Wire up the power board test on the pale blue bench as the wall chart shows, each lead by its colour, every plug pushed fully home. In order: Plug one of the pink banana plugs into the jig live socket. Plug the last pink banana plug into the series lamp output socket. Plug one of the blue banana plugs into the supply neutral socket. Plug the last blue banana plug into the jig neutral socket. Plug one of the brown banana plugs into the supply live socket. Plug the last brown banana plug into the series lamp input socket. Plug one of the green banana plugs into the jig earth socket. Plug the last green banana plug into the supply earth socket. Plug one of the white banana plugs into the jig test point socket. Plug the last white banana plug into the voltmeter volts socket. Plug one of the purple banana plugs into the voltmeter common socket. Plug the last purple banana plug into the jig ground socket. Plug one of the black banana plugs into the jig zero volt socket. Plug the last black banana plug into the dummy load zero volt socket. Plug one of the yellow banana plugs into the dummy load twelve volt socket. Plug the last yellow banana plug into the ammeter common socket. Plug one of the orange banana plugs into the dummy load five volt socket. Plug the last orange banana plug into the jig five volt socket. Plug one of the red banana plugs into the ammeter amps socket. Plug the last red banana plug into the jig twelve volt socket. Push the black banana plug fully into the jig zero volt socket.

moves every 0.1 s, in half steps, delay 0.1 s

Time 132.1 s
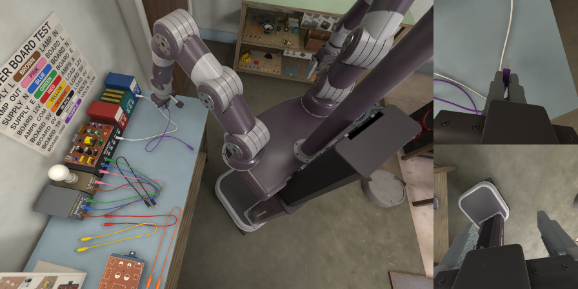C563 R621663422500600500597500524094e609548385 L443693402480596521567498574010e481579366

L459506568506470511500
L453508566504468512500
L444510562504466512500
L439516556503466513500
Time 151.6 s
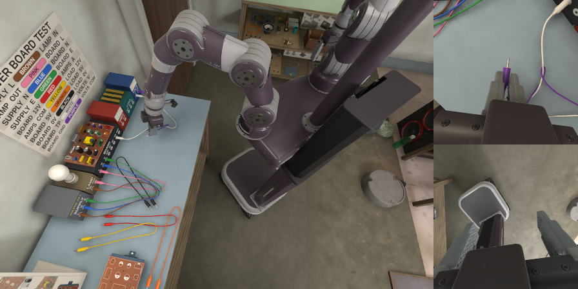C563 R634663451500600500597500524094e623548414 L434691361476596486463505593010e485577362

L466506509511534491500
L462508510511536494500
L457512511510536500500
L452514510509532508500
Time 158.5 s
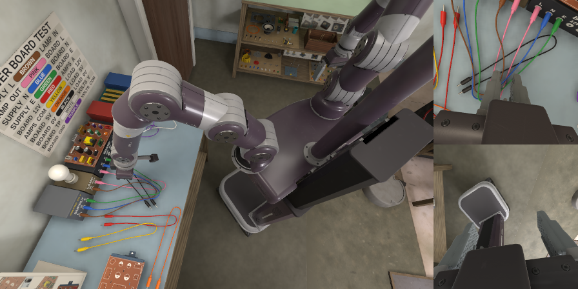C563 R629663419500600500597500523094e618548382 L421684311468595498494500600018e476571314

hold
hold
L503500498500494500500
L503502495498486501500
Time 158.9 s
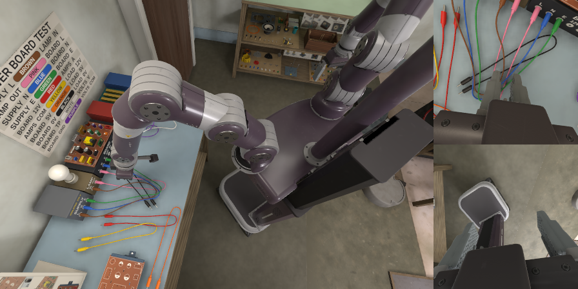C563 R629663419500600500597500523094e618548382 L421685310468595497490500600018e476571314

L505504491500478503500
L505506491500472503504
L508506488498468504500
L508506488498466504500
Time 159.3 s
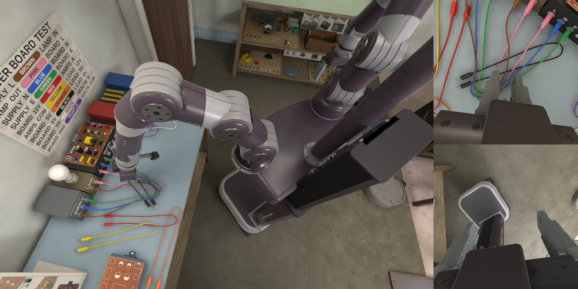C563 R629663419500600500597500523094e618548382 L422686309467594491473500596022e478573316

L510506487498464504497
L510508487498464504500
L508508488497464502500
L508508488498464501500
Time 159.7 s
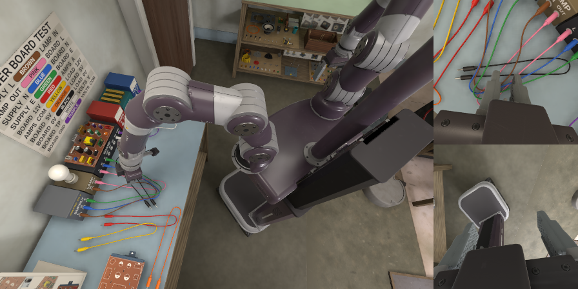C563 R629663419500600500597500523094e618548382 L424688306469593481448500585019e481577318

L510508490500464503500
L511508488497464502500
L511510488497466502500
L511508488497466502500
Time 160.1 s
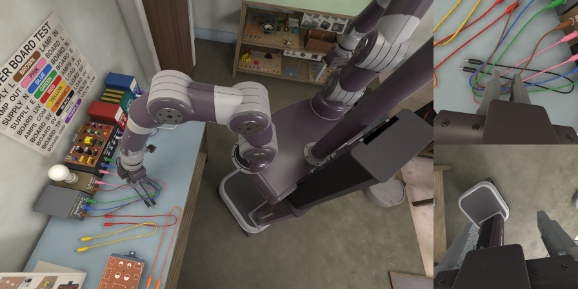C563 R629663419500600500597500523094e618548382 L426691303474592471424500565019e481581319

L511508488497464502500
L511508488497464502504
L510508490497466502500
L513510490497466500500
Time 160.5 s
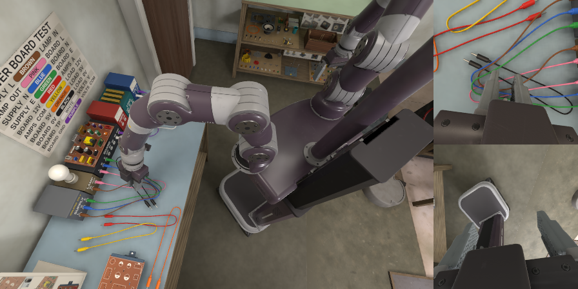C563 R629663419500600500597500523094e618548382 L428693301481591464411499545023e480584321

L513510490497466500500e484514502
L511508488496464501500e484514502
L511508488496466501500e486516501
L511508491497466502500e487516500
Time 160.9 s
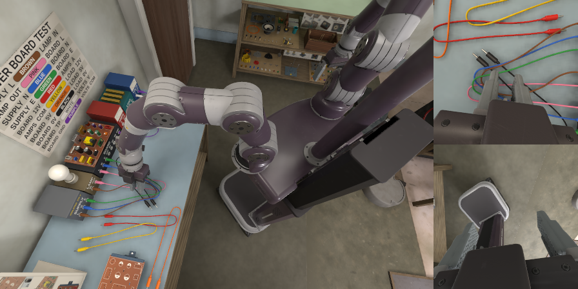C563 R629663419500600500597500523094e618548382 L431696298493590457401500516023e477588321

L514508492496464501503e486516501
L513508490496464501500
L513508490497466500495
L513508490497466500500
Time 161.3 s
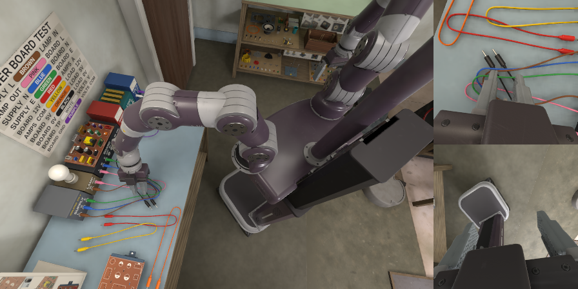C563 R629663419500600500597500523094e618548382 L433698296503589455400500492025e474592321

L514508492497466500500
L512508493497466500500
L512508493497466500500
L514510492496464498500
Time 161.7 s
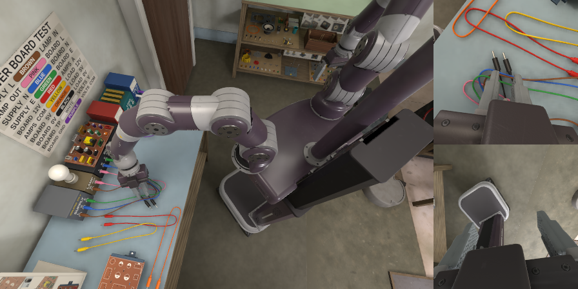C563 R629663419500600500597500523094e618548382 L435700295516588456406500466021e471596320

L514510492496464498500
Re500502500 L512508493497466500504e481514489
Re500502500 L511506494497470500500e474504490
Re500502500 L509506495499474498497e471500490
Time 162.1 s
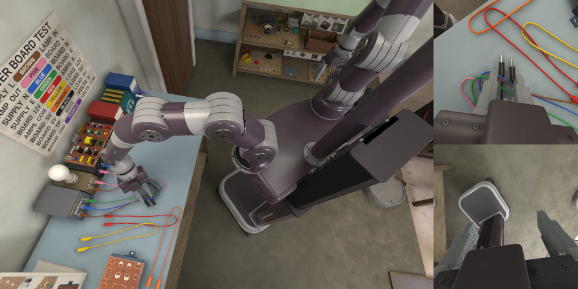C563 R629663419500600500597500523094e618549382 L438702293528587460418500443025e466599317

Re500502500 L508504497499480498500e475498491
Re499502498 L508502497499486498500e482498494
hold
hold
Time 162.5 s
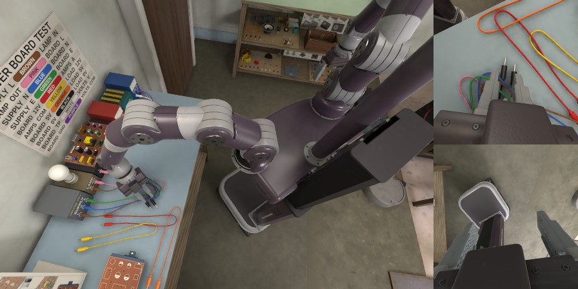C563 R629663419500600500597500523094e618549382 L439703292534586463425500434023e462599316

hold
hold
hold
L511502488498498501497
L523506477500496503494
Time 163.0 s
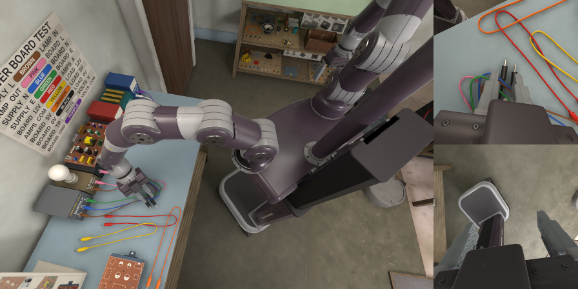C563 R629663419500600500597500523094e618549382 L440704291533586462426500433016e462599315

L525520477501496502500
L521536481500496500500
L509544493
L497542502
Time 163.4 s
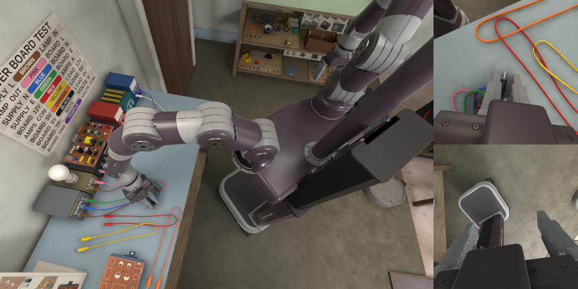C563 R629663419500600500597500523094e618549382 L443711287534587463427500432017e462603312

L490526513
L483516521
L482516516
L486508508
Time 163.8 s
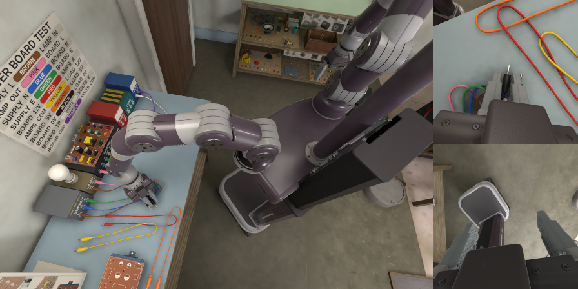C563 R629663419500600500597500523094e618549382 L440715291534586463427500431017e460608314

hold
hold
hold
L503498500500500500483
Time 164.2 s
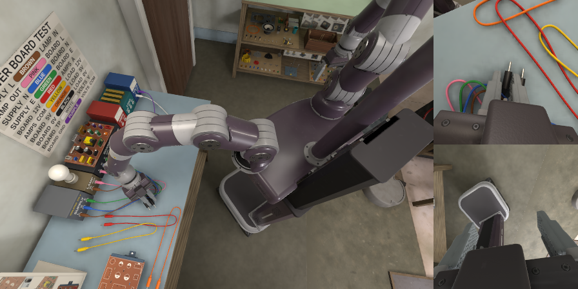C563 R629663419500600500597500523094e618549382 L440714291534587463427500432017e460608315

hold
hold
hold
hold
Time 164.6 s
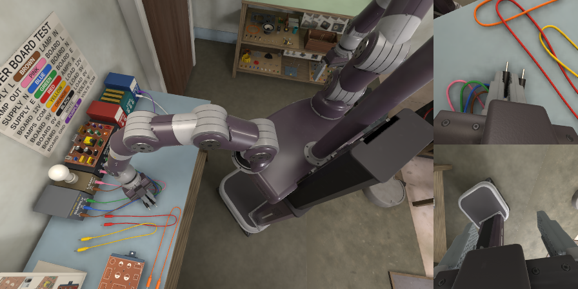C563 R629663419500600500597500523094e618549382 L440714291534586463427500432011e460608315

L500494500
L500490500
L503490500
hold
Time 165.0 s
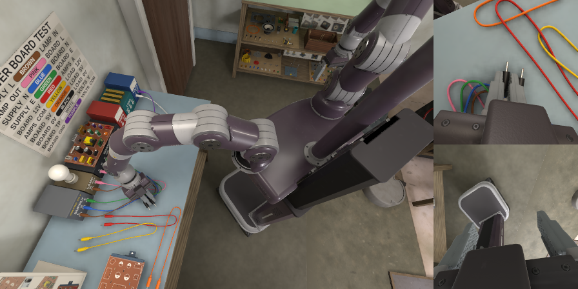C563 R629663419500600500597500523094e618549382 L440713291534587463427500432011e460607315

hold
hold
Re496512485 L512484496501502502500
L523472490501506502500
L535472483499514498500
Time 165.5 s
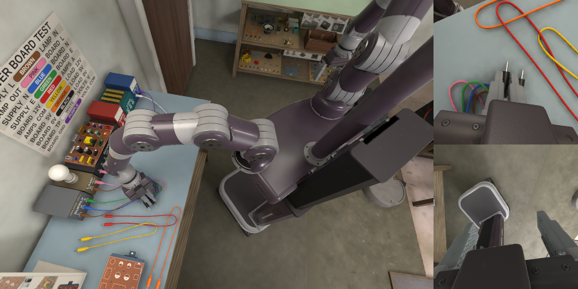C563 R629663419500600500597500523094e617550380 L441711290533587463426499433011e462603314

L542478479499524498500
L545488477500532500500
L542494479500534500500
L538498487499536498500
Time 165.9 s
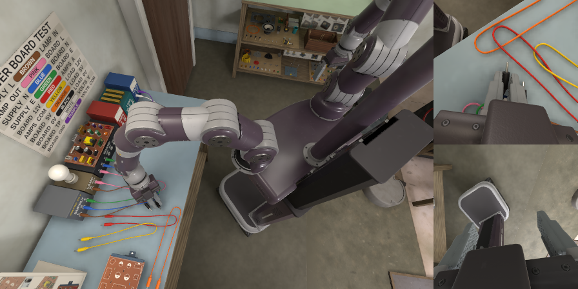C563 R629663419500600500597500523094e617550380 L451708285523587457412499452011e467595313

L535498495499536498500
L532498508500536500500
L528496519500534500500
L524496527500534500500
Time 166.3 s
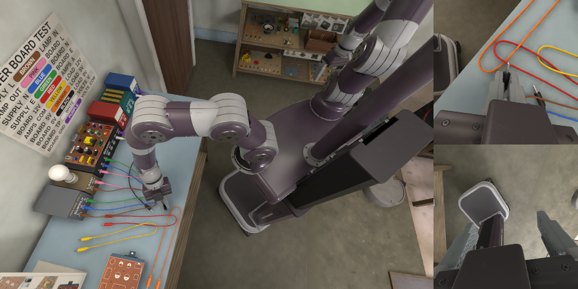C563 R629663419500600500597500523094e617550380 L457708286512587452403499474011e472591316

L522496534500534500500
Re501500502 L518496539500534500500e533492532
Re501498502 L515494544500536500500e540494535
Re501498502 L513494548502536499500e543494535
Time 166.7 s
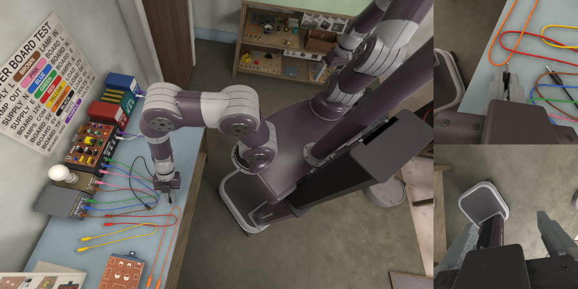C563 R629663419500600500597500523094e617550380 L462707295497586450400499505011e479589323

Re501498502 L511494553502534499500e545496534
Re501498502 L504494553500534500500e543498532
Re501498502 L497494551500534500500e538498529
L493494549502536499500e533496522
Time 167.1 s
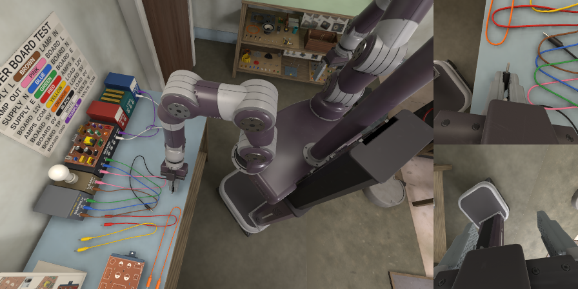C563 R630663419500600500597500523094e617550380 L463706305485586452404499528011e489589331

L487492548502536499500
L480492546500534500500
L475492546500534500500
L471492544502536499500
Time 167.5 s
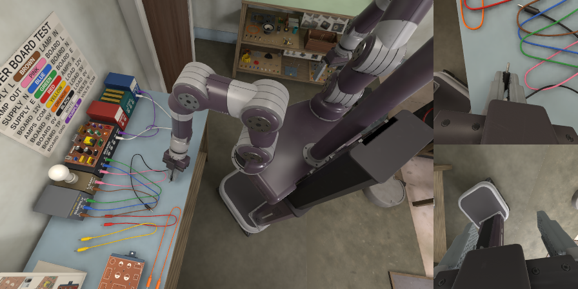C563 R630663419500600500597500523094e617550380 L460704316473586457415500553011e493588335

L468492543502536499500
L465492540500534500500
L461490541500536500500
L457490539501536502500
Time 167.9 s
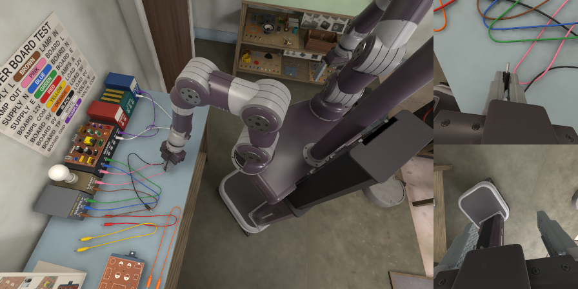C563 R630663419500600500597500523094e617550380 L452703326463586466433501574010e494587337

Re500498500 L456490538501536502500e512506493
L451490539500536500500
L451490539502536499500
L449490538503536500500
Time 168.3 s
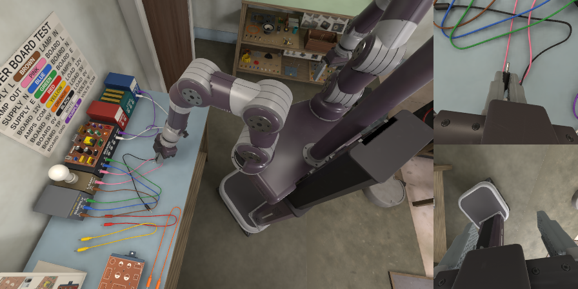C563 R630663419500600500597500523094e617550380 L442701335455586477456501590010e494588336

L446490538501534502500
L445490536501534502500
L442492536500536500500
L439494536500536500500
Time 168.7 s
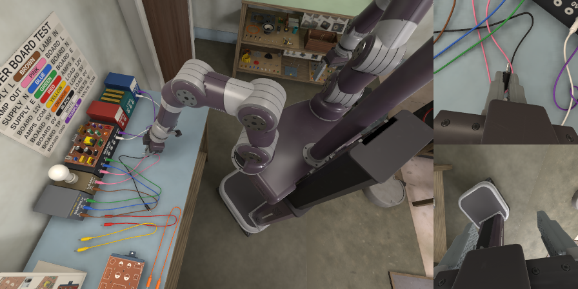C563 R630663419500600500597500523094e617550380 L428699344451587492485501599010e489589336

L432496536503536500500
L419500533503534500500
L408504529501532502500
L413516523501526502500
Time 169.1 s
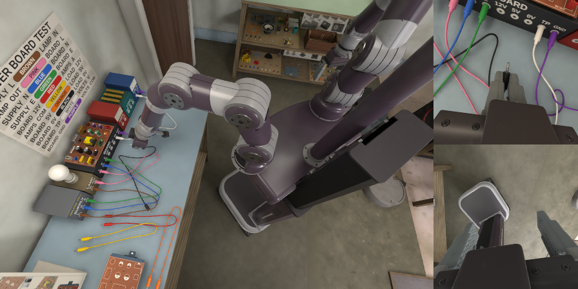C563 R630663419500600500597500523094e617550380 L413699351450587504508500600010e477593336

L427524517501518502500
L449526510501510502500
L472522507
L488510504
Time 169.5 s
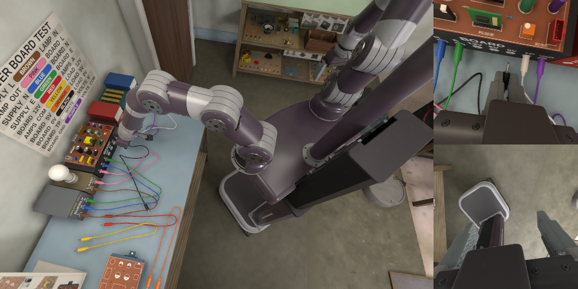C563 R629663419500600500597500523094e617550380 L399705354451587510520500598010e467600337

hold
L502498499
hold
hold
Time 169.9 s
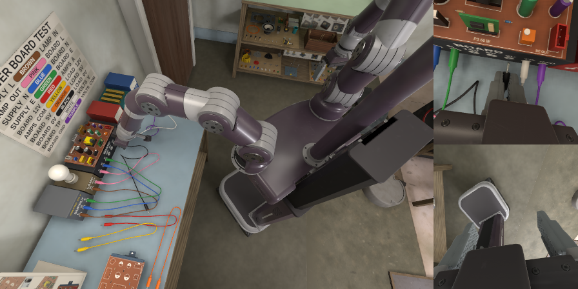C563 R629663419500600500597500523094e617550380 L398706354451586510520500598010e467601337

hold
hold
hold
hold
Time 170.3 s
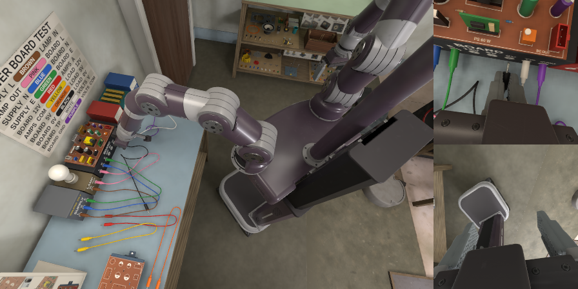C563 R629663419500600500597500523094e617550380 L398706354451586510520500598010e467601337

hold
hold
L503498498
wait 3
L503498500
Le500500500
